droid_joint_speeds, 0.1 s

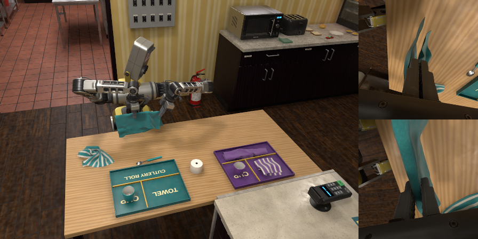R joints 135 23 -101 105 -42 89 -14, 307 -41 192, -12 0 -99, 99 1 -12, 11. L joints 114 57 -83 121 131 -84 -19, 310 122 178, -10 -42 -90, 99 0 -11, 2. Torso joints 288. Base. Camera 1707 -229 1178, -77 26 -58, 29 95 4

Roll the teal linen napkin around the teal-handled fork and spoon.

[0.09, 0.04, 0.12, 0.34, 0.28, -0.08, 0.29, 0.93, 0.04, 0.17, 0.09, 0.39, 0.28, 0.01, 0.27, 0.97, -0.002, 0.000, 0.000, 0.00]
